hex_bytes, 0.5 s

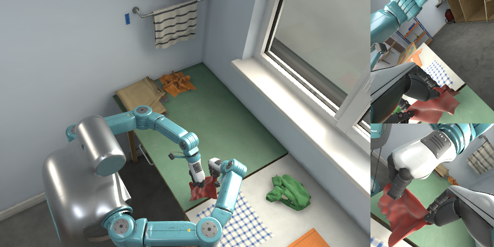R 174 1250 697, 0 100 0, -49 0 87, 0, tips 15 36 125, 21 51 126, 5 50 125. L 89 1250 646, 0 100 0, -51 0 86, 0, tips 14 -37 126, 24 -49 125, 5 -52 126. Base. Camera 2218, 3 78 62, 100 -3 0

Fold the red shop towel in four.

81289096E81B8047E5FFF80080080080080080080080080082488B96F8287FF7A9FFF800800800800800800800800800800800800
